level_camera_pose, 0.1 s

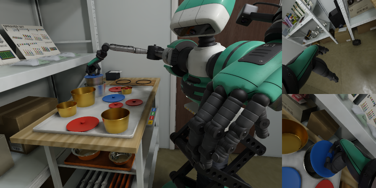R -347 266 1214, 0 100 1, -99 0 10, 6, tips 18 31 107, 18 61 108, 7 45 63, -11 43 56, -22 42 51. L 121 145 214, 0 100 0, 96 0 29, 96, tips 15 12 123, 21 -106 124, 4 -106 125, -13 -107 122, -28 -104 102. Base. Camera 414, -1 32 95, 100 4 0
R413567554500600501401500510006t500500500i500500500m500500500r500500500l500500500 L530536304500600500596500529096t500500500i500500500m500500500r500500500l500500500 B500500500

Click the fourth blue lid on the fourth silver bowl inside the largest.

R413575554500600501401500510000t502518490i504482489 L530536303
